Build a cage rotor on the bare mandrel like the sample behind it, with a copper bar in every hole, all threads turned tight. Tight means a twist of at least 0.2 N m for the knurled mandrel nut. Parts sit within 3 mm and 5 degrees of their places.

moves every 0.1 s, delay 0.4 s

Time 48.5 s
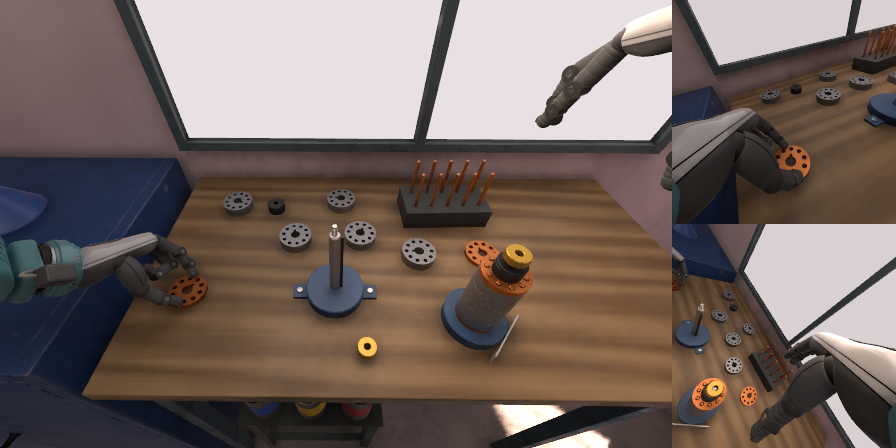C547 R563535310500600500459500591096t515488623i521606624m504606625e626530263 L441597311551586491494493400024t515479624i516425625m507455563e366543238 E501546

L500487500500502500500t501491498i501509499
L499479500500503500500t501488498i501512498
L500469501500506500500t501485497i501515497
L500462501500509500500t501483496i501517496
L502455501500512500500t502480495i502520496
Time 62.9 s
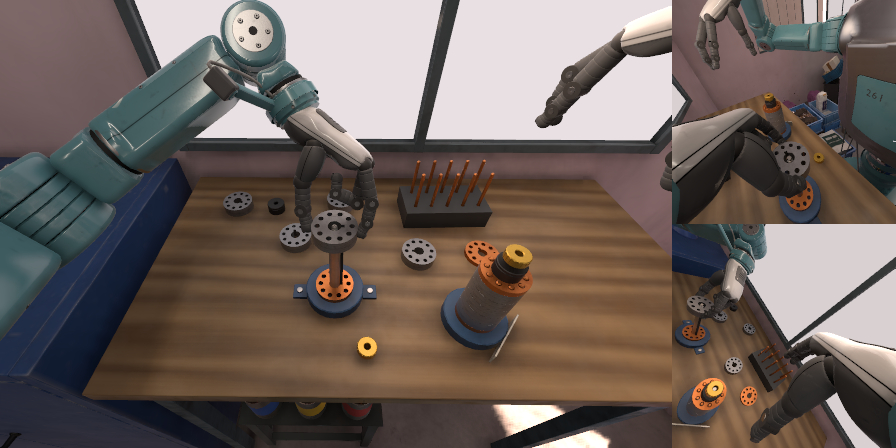C547 R563535310500600500459500591096t515488623i521606624m504606625e626530263 L500566312494587451401501514034t515487624i515421626m507455563e428550301 E501546

L500534500
L500534500
L500530500
L500523500
L500516500
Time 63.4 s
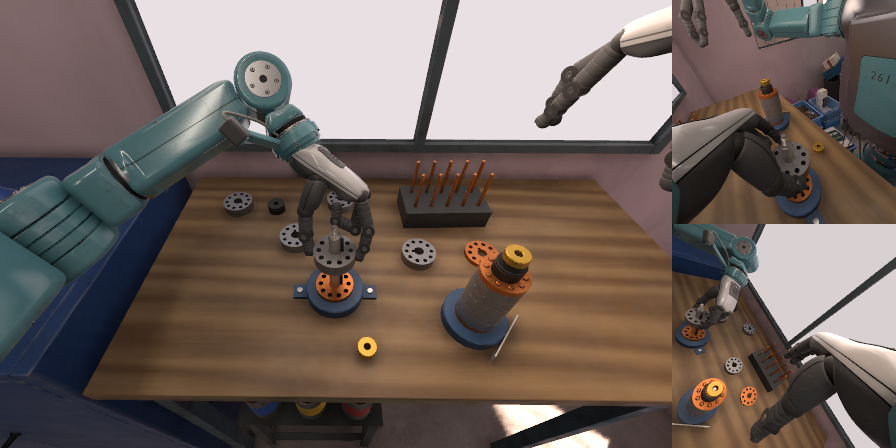C547 R563535310500600500459500591096t515488623i521606624m504606625e626530263 L500580312494587451401501514034t515487624i515421626m507455563e426557299 E501546

L500509500
L501504500
L501501500
L500500500
hold
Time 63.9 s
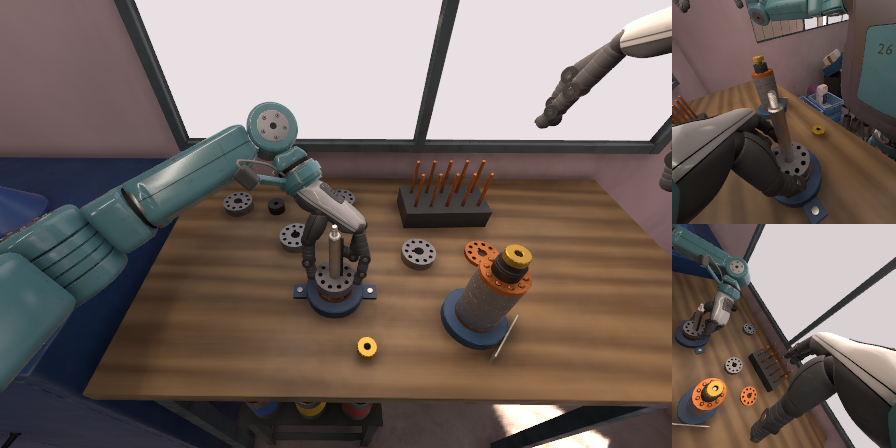C547 R563535310500600500459500591096t515488623i521606624m504606625e626530263 L500592312494587451401501514034t515487624i515421626m507455563e426563297 E501546

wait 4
L500501500t501490499i501510499
Lt499500500i500501500
L500501500t500501500i500499500
Lt500501500i500498500
Lt500502500i500498500
Lt500502500i500498500
Lt500508500i500492500m500501504
Lt500507500m500502507
Lt500505500m500502508
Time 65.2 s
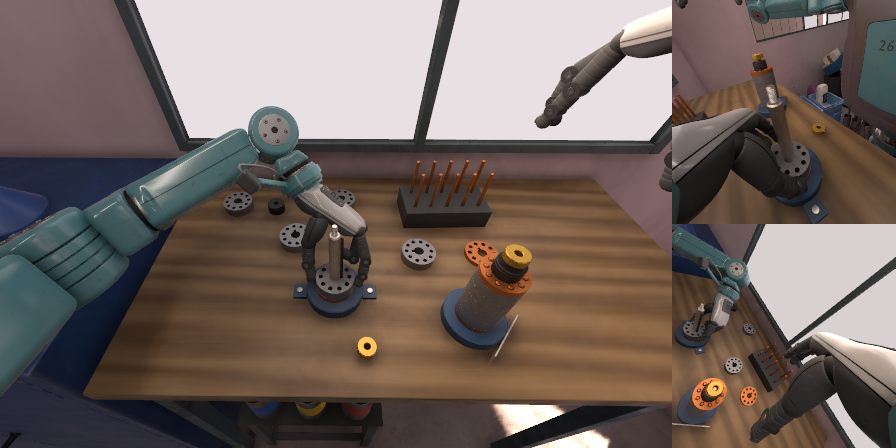C547 R563535310500600500459500591096t515488623i521606624m504606625e626530263 L500592312494587451401501514038t515490624i515418626m507455563e426563297 E501546

Lm500500506
L500497500500499500500m500499504
L500492500500498500500m500499503
L500481500500494500500
L499470500501489500500
L498458500501481500500e476481500
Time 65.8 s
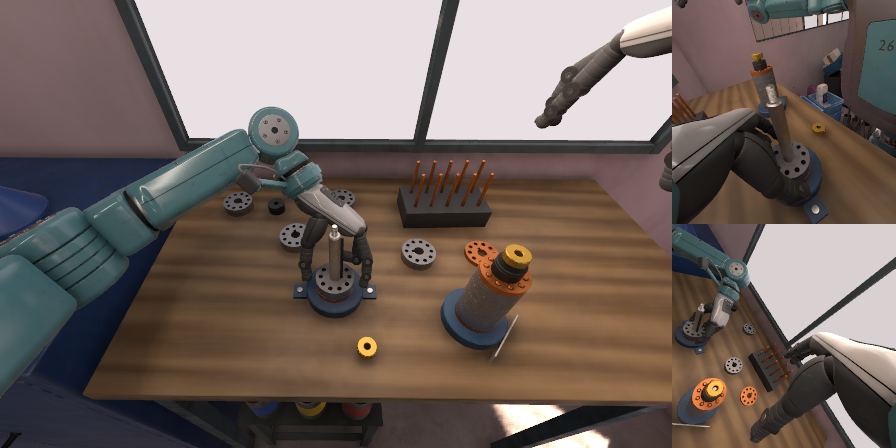C547 R563535310500600500459500591096t515488623i521606624m504606625e626530263 L500592312494587451401500513048t515497624i515410626m507457572e426563297 E501546

L498448500501474500500
L497440500501468500500
L496437500501464500500
L492441505501461501500
L487450513501460501500
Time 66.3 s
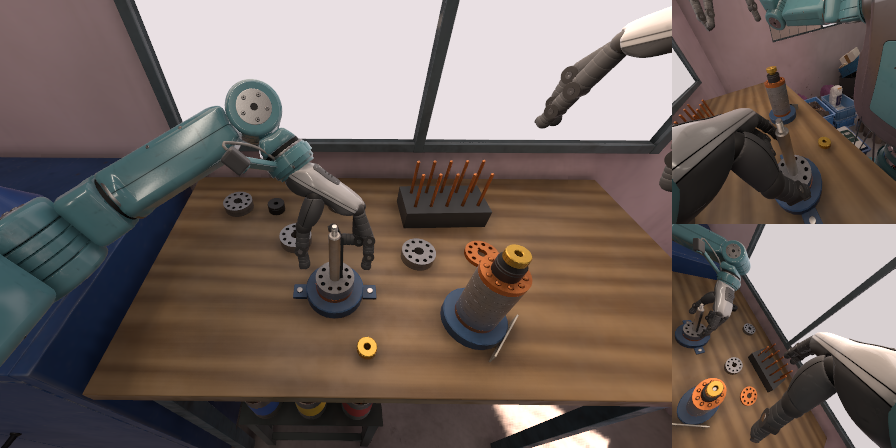C547 R563535310500600500459500591096t515488623i521606624m504606625e626530263 L500577312504588452400500491048t515497624i515410626m507456574e416555297 E501546

L480470524501459501500
L475492532501459501500e476483486
L475518533500459501500e479497487
L477538529500460501500e485507490
L482553523500461501500
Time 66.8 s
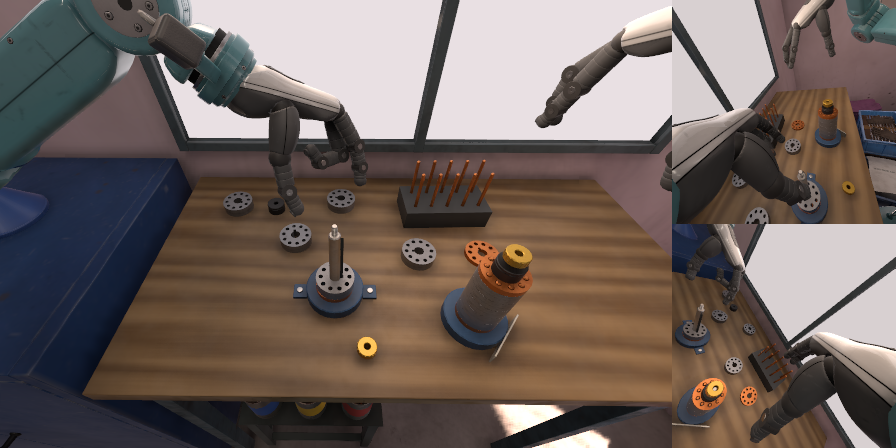C546 R563535310500600500459500591096t515488623i521606624m504606625e626530263 L497548317531589468428500430049t515497624i515410626m507456574e402538292 E501546

L486559518500462502500
L489558514500464502500
L491553512500469502500
L494543509500476501500
L496533506500484501500
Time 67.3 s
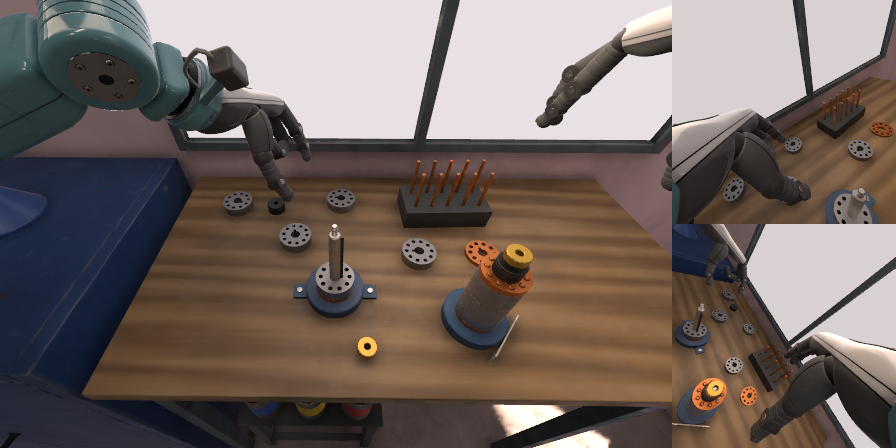C547 R563535310500600500459500591096t515488623i521606624m504606625e626530263 L486563332543590497494500400049t515497624i515410626m507456574e396542288 E501546

L498521503500491501500e506508502
L499511501500496501500
L500504501
L500502500500500500500
L500500500
